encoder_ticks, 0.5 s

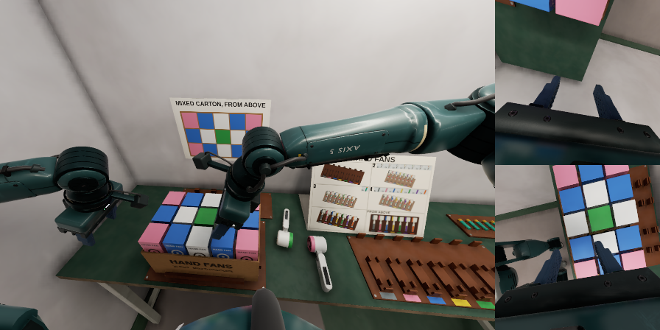R joints 107 15 -99 114 -82 56 7, 341 89 255, 4 41 -91, 100 1 5, 60. L joints 125 79 -128 134 76 -101 -36, 321 386 216, 4 41 -91, -100 -1 -4, 60. Torso joints 419. Base. Head 5 36. Camera 116 8 577, 81 7 -59, 9 -100 0
3268,2224,918,3341,1114,2681,2123,60,3466,2942,596,3578,2914,899,1637,60,419,0,0,2048,2105,2459

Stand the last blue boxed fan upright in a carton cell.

3295,2228,954,3330,1164,2714,2108,60,3465,2939,596,3574,2918,899,1635,60,420,0,0,2048,2105,2459
